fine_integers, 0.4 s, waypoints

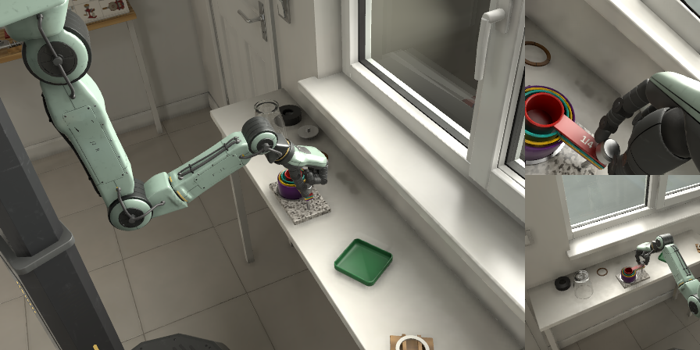R 526 -161 98, 0 0 -100, 97 -26 0, 0, tips 3 42 149, 36 68 150, 9 53 84, -13 50 75. Base. Camera -228 -990 1064, 46 62 -63, 74 -66 -11
52645,-16059,9833,-24908,-19073,-30,0,342,4234,14863,3568,6759,14968,850,5349,8398,-1346,4958,7508,0,0,0

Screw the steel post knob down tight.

52688,-16047,9844,-24912,-19075,-30,0,1016,4659,14881,3262,6226,14823,849,5345,8362,-1348,4955,7429,-1,0,1
